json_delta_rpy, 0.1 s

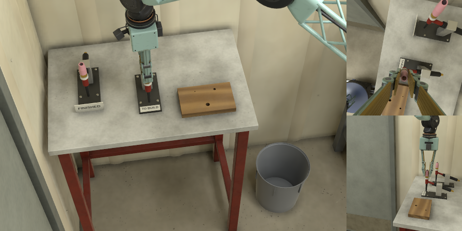R 666 767 176, 0 0 -100, 100 6 0, 24. Camera -609 799 1593, 61 -5 -79, -13 -99 -3

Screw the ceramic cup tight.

{"arm": {"grip": 0.12}}
